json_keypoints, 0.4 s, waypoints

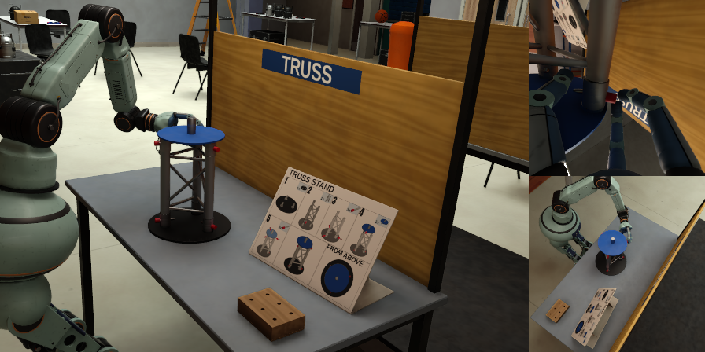R 506 -47 1006, 51 -86 -7, 83 46 31, 49, tips 0 -75 147, 10 4 147, -10 5 147. Base. Camera -665 -1384 1484, 70 63 -33, 68 -73 6
{"arm": {"points": [445.1, 55.8, 1014.0, 477.4, -63.3, 994.9, 534.5, -31.4, 1016.4], "thumb": [0.0, -75.2, 146.8], "index": [10.2, 4.4, 147.0], "middle": [-9.7, 5.4, 146.9]}, "base": [0.0, 0.0, 0.000]}

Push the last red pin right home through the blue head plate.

{"arm": {"points": [443.2, 62.6, 1014.5, 476.2, -56.1, 995.7, 531.9, -24.9, 1016.6], "thumb": [0.0, -75.7, 146.9], "index": [8.4, 5.3, 146.9], "middle": [-8.8, 4.5, 146.9]}, "base": [0.1, 0.1, 0.000]}
